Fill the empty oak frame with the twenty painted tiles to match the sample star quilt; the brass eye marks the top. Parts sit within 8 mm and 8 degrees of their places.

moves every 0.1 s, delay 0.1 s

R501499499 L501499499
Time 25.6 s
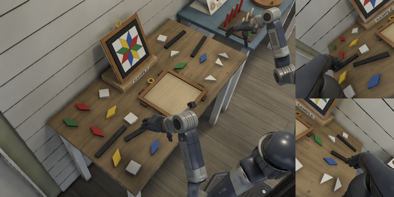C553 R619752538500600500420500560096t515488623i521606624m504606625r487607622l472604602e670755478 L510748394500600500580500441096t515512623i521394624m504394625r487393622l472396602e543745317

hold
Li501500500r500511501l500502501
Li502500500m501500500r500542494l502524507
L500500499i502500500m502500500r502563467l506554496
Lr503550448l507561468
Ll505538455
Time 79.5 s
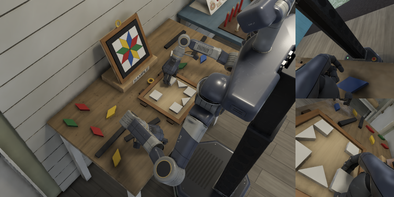C553 R531800509499600500438499422050t515513625i523578625m506578626r490542558l478541552e616770513 L507800405500600500400500494032t516485608i515421611m506456574r490460566l479461559e519733344

R501504500 L501502499t500499499i499497503
R501503500 L501502499i500501497
L501502500t500498500i501507493m500500498r500500499l500500499
L501503500t500496500i501506495m500500497r500500497l501500497
L501503500t500499499i500501497m500500501r500500501l501500500
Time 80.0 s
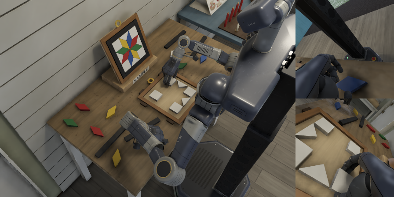C553 R531802509499600500438499422050t515513625i523578625m506578626r490542558l478541552e617770513 L507801404500600500400500494026t516481607i516425609m506456572r490460564l479461558e519734345

L501503500l500500501
L502503500r500500502
L502503500t500501500i500499500
L501503500
L501503500
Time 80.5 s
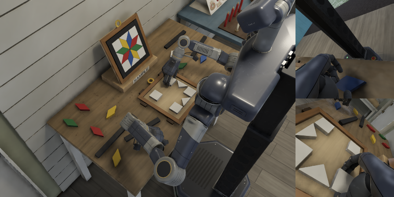C553 R531801509499600500438499422050t515513625i523578625m506578626r490542558l478541552e616770513 L507803405500600500400500494028t516483607i516423607m506456575r490460566l479461559e519735345

L501504500
L501504499
L501503499
Rt499508499m501496499 L501503500
L501503501
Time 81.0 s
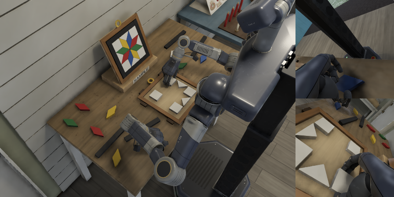C553 R531801509499600500438499422050t515513625i523578625m506578626r490542558l478541552e616770513 L507805404500600500400500494028t516483607i516423607m506456575r490460566l479461559e520735345

L501503501
hold
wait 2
Rt500505500i500498500m500497500 Lt501495500i501505500
R501500500t500501500i500499500m500499500
Rt500499500i500501500m500501500 Li501505500
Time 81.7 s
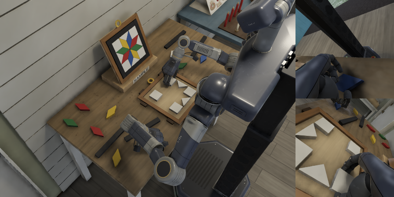C553 R531802509499600500438499422051t514513625i523578625m507579626r490542558l478541552e617770513 L507806404500600500400500494023t516479607i517427608m506456575r490460566l479461559e520736346

Rt500498500i500503500m500503500 Lt500498500i500505500
Rt500496500i500504500m500504500 Li500505500
Ri500504500m500504500 Lt500503500i499500500
Rt500498500i500503500m500504500r500500502l500499502 Lt500500499i500501499m500500499r500500499l500500499
Rr500499505l500499504 Lt500498499i500502499m500500497r500500497l501500497
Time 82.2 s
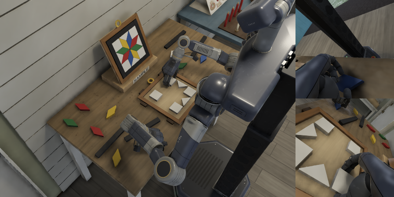C553 R531802509499600500438499422060t514509625i523583625m507584626r490542558l478541552e617770513 L507806405500600500400500494022t516480607i517430607m506456574r490460566l479461559e520736346

R501498500t500501500m499501500r500499504 L501498500t501496499i501505499
R501495500r500500503l500500503 L501493500t500496499m500500497r500500497l501499497
R503490500r500500502 L502487501500499500500m500500497r500500497l500500498
R509486501500498500500r500500502l500500502 L505481506500498500500m500500497l500500498
R517484502500495500500r500500502 L509478515500495500500m500500497r500500497l500500498
